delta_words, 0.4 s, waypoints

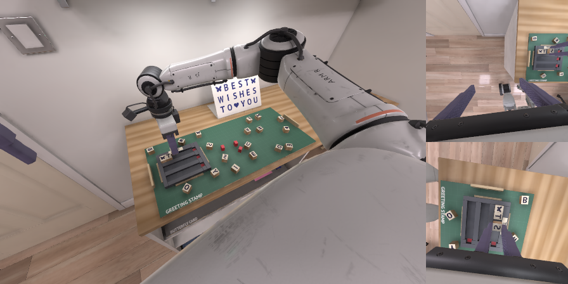R -152 420 353, 0 100 0, -44 0 90, 25. L -377 194 108, 0 100 0, 82 0 58, 128. Base. Camera 491, 0 74 68, 100 0 0

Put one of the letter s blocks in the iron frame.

R down 21 near 1 tipaway 0 close 4 L right 0 B500500500
